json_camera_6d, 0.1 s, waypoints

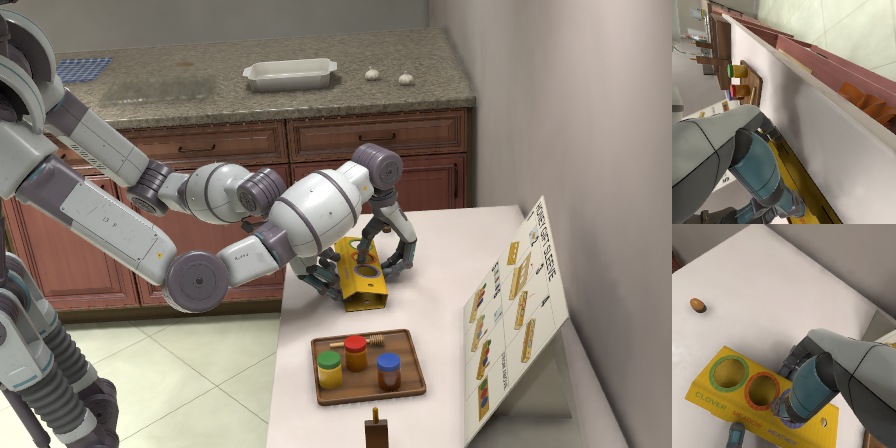R 88 84 1820, -44 78 44, 90 35 27, 39, tips 21 28 154, 30 87 154, 6 88 154. L 2 115 1799, 74 43 52, -13 -67 73, 71, tips 21 4 153, 21 -119 155, 8 -55 92. Camera 1815, -7 -89 -45
{"right": {"position": [0.088, 0.084, 1.820], "rotation": [-0.057, -0.513, 0.857, 0.896, 0.353, 0.271], "gripper": 0.039, "thumb": [0.021, 0.028, 0.154], "index": [0.030, 0.087, 0.154], "middle": [0.006, 0.088, 0.154]}, "left": {"position": [0.002, 0.115, 1.799], "rotation": [-0.661, 0.607, 0.442, -0.127, -0.671, 0.731], "gripper": 0.071, "thumb": [0.021, 0.004, 0.153], "index": [0.021, -0.119, 0.155], "middle": [0.008, -0.055, 0.092]}}

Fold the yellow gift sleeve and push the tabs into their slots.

{"right": {"position": [0.087, 0.086, 1.821], "rotation": [-0.056, -0.515, 0.856, 0.894, 0.356, 0.273], "gripper": 0.038, "thumb": [0.021, 0.028, 0.153], "index": [0.030, 0.086, 0.154], "middle": [0.006, 0.088, 0.154]}, "left": {"position": [0.007, 0.128, 1.811], "rotation": [-0.669, 0.610, 0.423, -0.065, -0.616, 0.785], "gripper": 0.075, "thumb": [0.021, 0.004, 0.153], "index": [0.030, -0.128, 0.153], "middle": [0.009, -0.054, 0.092]}}
